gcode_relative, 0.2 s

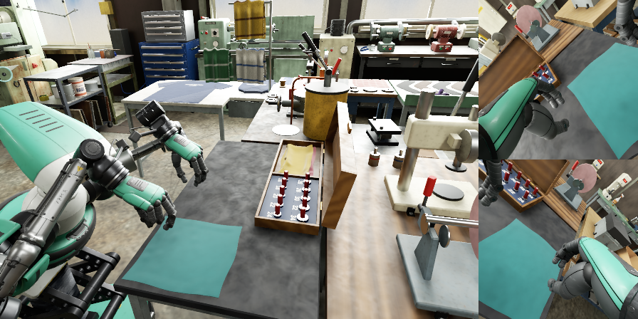R 509 -107 138, 7 0 -100, 100 2 7, 28, tips 15 25 124, 23 68 125, 6 68 125, -10 40 66, -22 39 60. L 530 88 138, 6 0 -100, -97 22 -6, 28, tips 15 -25 124, 24 -68 125, 6 -69 125, -10 -40 66, -22 -39 59. Base. Camera 808 -631 606, -16 87 -47, 99 16 -3

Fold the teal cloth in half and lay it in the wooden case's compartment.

T2 G91 G1 X0.0 Y0.0 Z0.0 A0.0 B0.0 C0.0 S28.3
M100 (base) -2.4 -8.8 0.0
